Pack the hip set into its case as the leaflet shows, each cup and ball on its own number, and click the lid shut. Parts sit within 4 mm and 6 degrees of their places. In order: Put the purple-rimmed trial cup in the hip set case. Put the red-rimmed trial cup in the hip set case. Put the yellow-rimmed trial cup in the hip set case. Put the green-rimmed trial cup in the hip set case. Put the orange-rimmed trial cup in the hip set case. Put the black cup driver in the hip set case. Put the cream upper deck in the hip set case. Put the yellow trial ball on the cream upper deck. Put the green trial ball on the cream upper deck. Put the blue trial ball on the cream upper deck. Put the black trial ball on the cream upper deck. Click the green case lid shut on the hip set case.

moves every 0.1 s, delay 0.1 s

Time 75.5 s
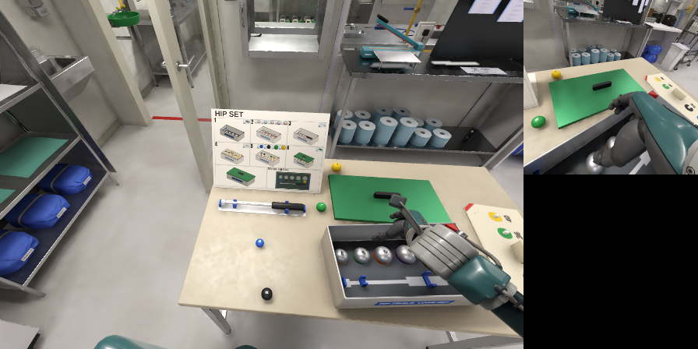C548 R583635326475592532578500562076t515503624i524594626m506593625r490540566l478539560e617589221

R455489525497485497500t500514500i500489500m500488500e490509540
R453493526497485497500t500506500i500489500m500488500e486509543
R452497527497485496500t500503500i500490500m500495500
R451499527497485496500t500502500i500495500m500495500
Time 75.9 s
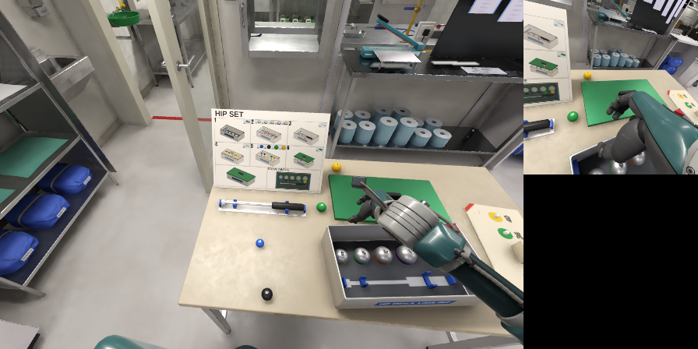C548 R564632336474594522564500577049t515515624i524580626m506578625r490540566l478539560e612594237

R451501526497485496500i500496500
R452504526497485496500t500499500m500499500e477504541
R452507526498485496500t500506499i500495499m500497499r500500499l501500499e475502540
R453510526498484495500t500502500i500499500m501500500r501500500l501500500e472503537
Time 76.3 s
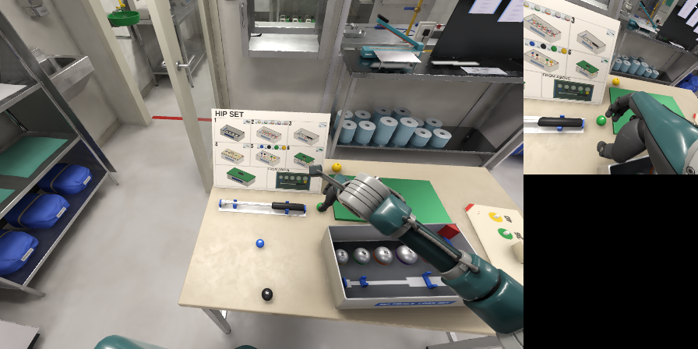C548 R544633347476596512545500589045t515516624i524575626m506576625r490540566l478539560e602597256

R453513525499484495500t500505500i500498500m500498500r500500499e469503535
R455517524499485495500t500499500i500502500m500501500r500500501e469502531
R458521522499486496500m500501500e469503527
R464525519499488497500e471505521
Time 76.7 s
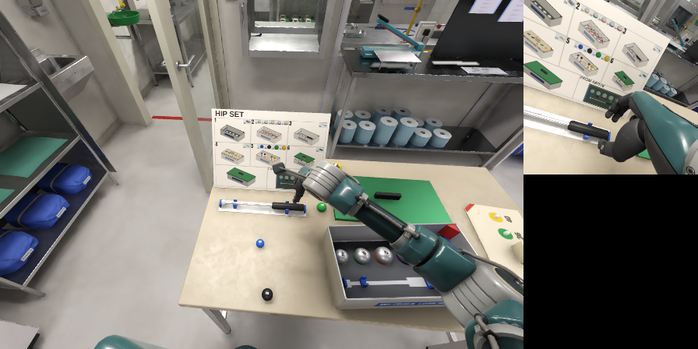C548 R525640357482598504523500597040t515520624i524574625m506575625r490540566l479539559e590598271

R472527514500491497500e475507514
R481527509501495498500e481507508
R489525504501497499500
R495518502
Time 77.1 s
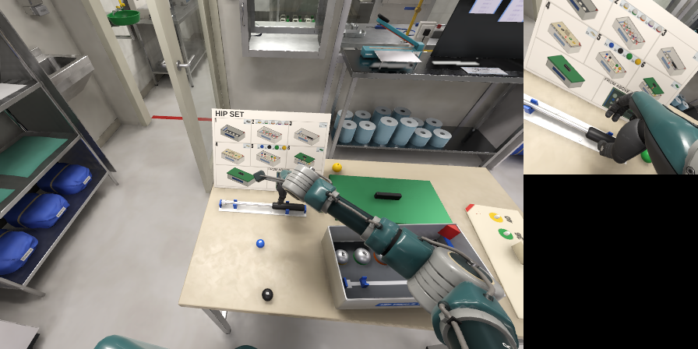C548 R515651363485599501512500599042t515518624i524575625m506576625r490540566l479539560e579601278

hold
hold
R499499499
hold
R499505499
